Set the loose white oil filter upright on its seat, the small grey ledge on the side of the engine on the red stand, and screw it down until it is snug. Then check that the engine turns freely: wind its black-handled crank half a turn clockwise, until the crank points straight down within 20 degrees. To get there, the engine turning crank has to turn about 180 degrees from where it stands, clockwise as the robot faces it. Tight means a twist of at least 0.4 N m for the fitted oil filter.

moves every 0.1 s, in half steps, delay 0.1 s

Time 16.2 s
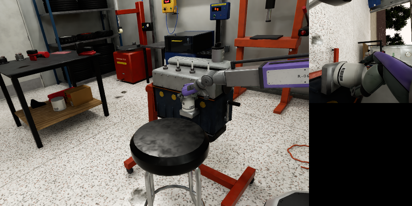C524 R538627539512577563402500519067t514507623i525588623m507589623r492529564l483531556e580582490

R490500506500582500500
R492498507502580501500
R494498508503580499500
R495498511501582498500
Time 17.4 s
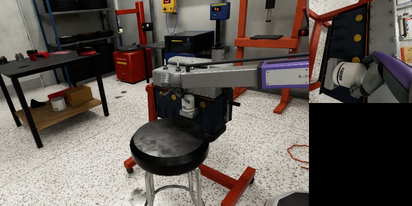C524 R536627541564577499502500600067t516507623i525588623m507589623r492529564l483531556e528583500

R503490499
hold
hold
R503500499t500520498i498489501m499490499
R503506499502498501500t499500500i500499500m500499500r500500501
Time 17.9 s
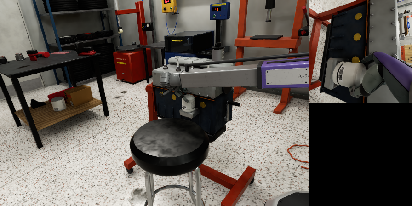C524 R536627541564577498503501600067t517507623i526588623m507589623r492529564l483531556e528582501

R503508499502496501500t500499500i500501500m500501500r500500499
R504506497500494500500r500500499
R504504497500488500500t501500500i500501500m500501500r500500499
R503502495500476500500
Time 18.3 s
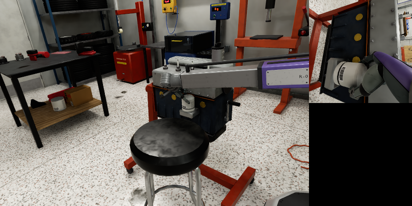C524 R537628541564577501499500600072t517504623i526590623m507591623r493529564l483531556e529583500

R502500492500450500500t500496500i500504499m500505500r500500501l500500501
R503500488500424500500t499492500i499506499m500508500r499501507l499500502
R506498487500410500500t497491499i499507499m499509500r499501506l499500508
R509498486499406502500t498496499i499504499m499504499r499502509
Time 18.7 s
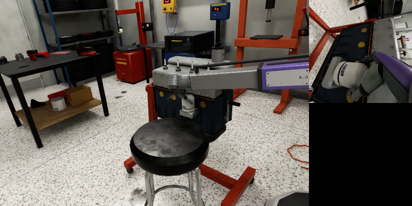C524 R537628540558576528456501590087t517496622i525596621m507599623r492529570l482531560e544583490

R510498489499406502500t499500500i499501500r499501507l500501509
R511500490499406502500t499502500m500498500l500501507
R511500492499408502500r500501503l500501505
R514500494498410504500
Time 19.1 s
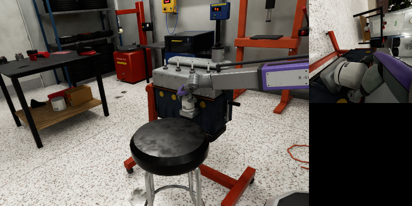C524 R537629540535576554415502553087t515497622i524597621m506599623r491531577l482532568e562583486

R512498497500420504500l500501502
R511496501500432504500
R506496501501450503500
R504496500501464503500
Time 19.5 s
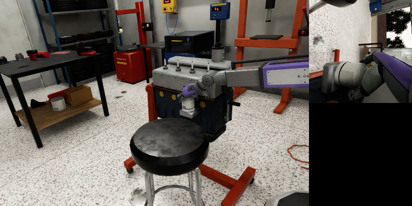C524 R538628539503577564400501504086t515497622i524597621m506598623r491532578l482532570e582583492

R503498499499480502500
R502498501
hold
R500498500500500500500
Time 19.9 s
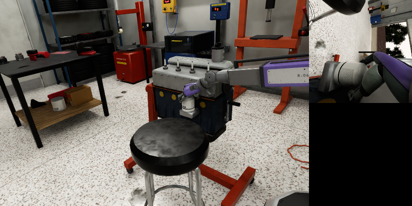C524 R538628540495577564400500492086t515497622i524597621m506598623r491532578l482532570e586583496

hold
Rt500503500i500497501m500497500
Rt500507500i500494502m500494500
R499498497500502500500t500509500i500491502m500491500
Rt500511500i500490501m500490500
Rt500506500i500499500m500499500
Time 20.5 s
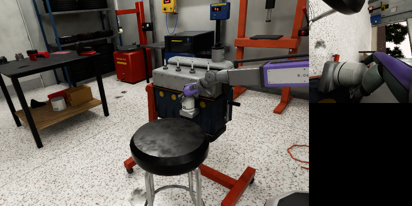C524 R538628539495577564400500493073t515504622i524591623m506591623r491532578l482532570e586583496

R501500498500502500500t501515500i499493501m500494500r500499498l501500499
R501500498500510500500t502534495i498484501m500484498r500499496l501499496
R498500499500524500500t504548488i498474500m499475495
R496500500500540500500r500499496l501499496
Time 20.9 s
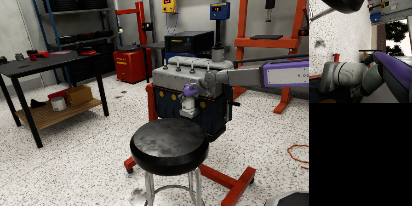C524 R538628539498577564400500497069t514506622i524589623m506590623r491531576l482532567e585583495

R493500501500556500500t505548486i498472499m500473495r500499496l502500496
R490500502501568498500r500499496
R489500504503578499500t506548485r500499496l501500496
R490500506503586499500r500499496l500499496
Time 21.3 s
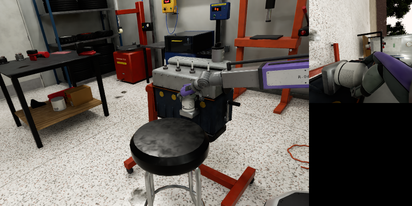C524 R537628539527577558409501542068t514507623i524589623m506589623r492530571l484531562e570583487

R492498507503590499500
R493498510501588498500i497473499m499474495r500499496l500500497
R495500511501588498500t506547486i497474499r500499496
R497500512501588498500t506546486m499475495r500500496
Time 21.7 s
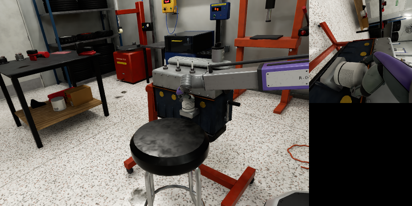C524 R537628540552577536442500582068t514507623i525589623m507589623r492528568l483531558e553583487

R497498510501580498500t506545487i497475499r500500497
R500498509501568498500t506544487m499476495r500500497
R501498507500550500500t506543488i497476500m499477496
R502498505500536500500
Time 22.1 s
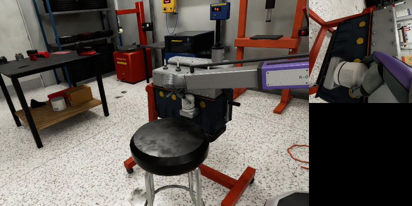C524 R536628541564577506490500600068t515507623i524589623m506589623r492528565l483531557e533583496

R504498502503518499500t505542489i498476500r500501498
R502498501503508499500t505543488
Rt506546486i497474499m500475495
hold
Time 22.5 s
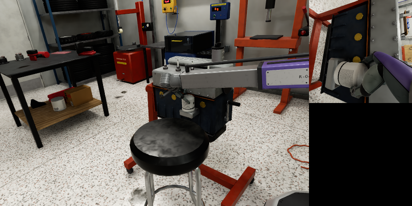C524 R536628541564577498503500600068t515507623i524589623m507589623r492529564l483531557e528584501

R503498499
Rt503527496i498486501m499486499r500500499
Rt500503500i500499500m500499500r500500499l501500500
R503498499500498500500t500499500i500501500m500501500r499500500l501500500
Rr499500500l499500500
R501498498500492500500t500501500r500500499l500500501
R502498496502484501500t499500500i500501500m500501500r501500500
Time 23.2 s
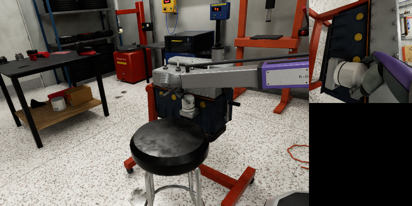C524 R537628541564577499501501600073t515504623i525591623m506591623r492529565l483531556e528584501

R503498495502466501500t500497500i500504499m500505500l501500500
R504498491500440500500t500492499i500508498m500508500r500500503l500501504
R506498487500418500500t500491499i499508498m500508500r499501509l499501506
R507498486500408500500t500496499i499504499m500504500l499501510
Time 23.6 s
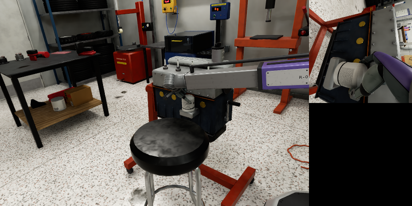C524 R537628541563577513479500598081t515500623i525595622m506596623r493529566l483531557e535583495

R509498486502406501500i499500500m500500499r499502508
R510500489501406503500t500502500i500498501m500498500r499502505l500501506
R513500491499406502500l500501502
R512500493499408502500r500501502l500500502
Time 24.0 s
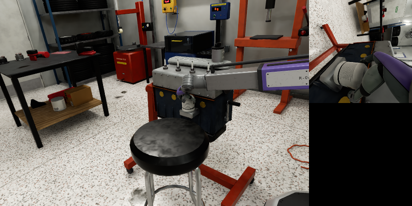C524 R537628540540576551420501560087t515497622i524598621m506599623r491531577l482532568e565583486

R512498494499414502500r500500501
R512498499498426504500
R508496502500440504500l500500501
R505496503501456503500l500500502
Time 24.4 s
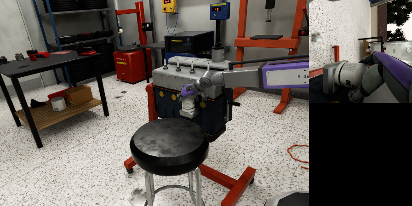C524 R538629539510577563401501515086t515497622i524597621m506598623r491531578l482532569e580583490

R504498502499470502500
hold
hold
R499498497500500500500
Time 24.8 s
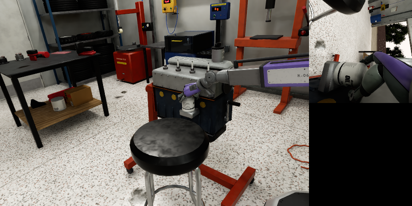C524 R538628540495577564400500492086t515497622i524597621m506598623r491531578l482532571e586583496

R501498498
Rt500501500i500499500
Rt500505500i500496501m500496500
Rt500508500i500493502m500493500
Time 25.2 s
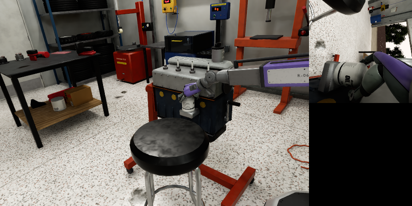C524 R538628540495577564400500492085t515498622i524596621m506598623r491531578l482532571e586583496

Rt500510500i500492502m500490500
R501498498500502500500t500511500i500491501m500490500
Rt500504501i500498501m500499500l501500500
R501498498500504500500t501523498i499490501m500490499r500499496l501500498
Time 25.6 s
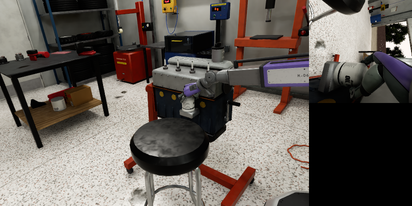C524 R538628539496577564400500493072t515504622i524590623m506591623r491531578l482532571e586583495

R498500499500516500500t503541492i498480501m499480497l502499496
R496500498500530500500t504547487i498475500m499475495r500499496
R494500499500546500500t505546488r500499496l502500496
R491500500500560500500t506549485i498473499m500473494r500499496l502500496
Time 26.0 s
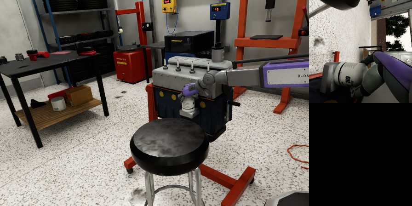C524 R538628539505577564400500507068t514507622i524589623m506590623r491530575l483531566e583583493

R490500502500572500500m500473495r500499496l501499496
R491500505503582499500r500499496l501499496
R490498506503586499500r500499496l500500496
R491498509503590499500t506548485m500474495r500499496
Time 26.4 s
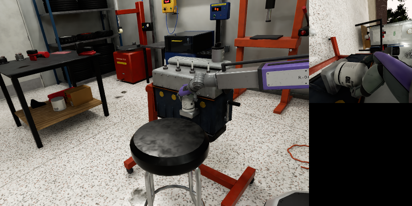C524 R537628539538577551420500560068t514507623i524589623m506590623r492529570l484530560e563583486

R493498510502590501500t506547486i497475500r500499496l500500498
R495498511501590498500t506545487m499475496r500500496l500501498
R497498512501584498500i497476500m499476496
R497498510501576498500t506546486m499475495r500500497
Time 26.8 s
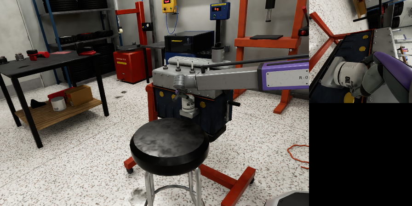C524 R537628540559577525461500592068t514506623i525589623m507589623r492528566l483531557e545583489

R501498507500562500500t506549485i497474500m499474495r500500497
R502498505500546500500t506549484
R503498504500528500500i497474499r500501498
R502498501501514498500
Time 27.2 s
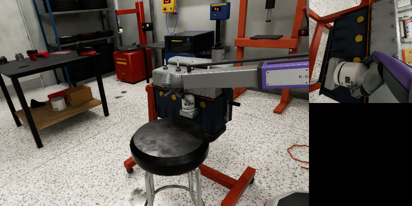C524 R536628541564577500499500600068t514506623i525588623m506589623r492528564l483531556e530583499

hold
Rt506548485m499475495
Rt506546486i497475499
Rt505539490i497479500m500479497
Rt502517499i499492501m500491500
R503498499502498501500t499500500i501500500m500501500r500499500
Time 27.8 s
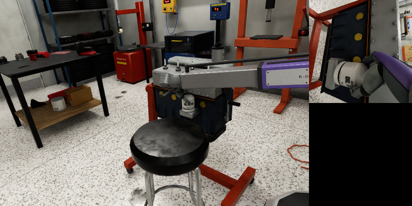C524 R536628541564576498503501600068t515506623i524589623m506590623r492529564l483531556e528584501

Rt500499500i501500500r500499500
R503498499502496501500i500501500m500501500r500500499
R501498498500490500500t500501500r500501500
R502498496500480500500t500499500i499502500m500502500
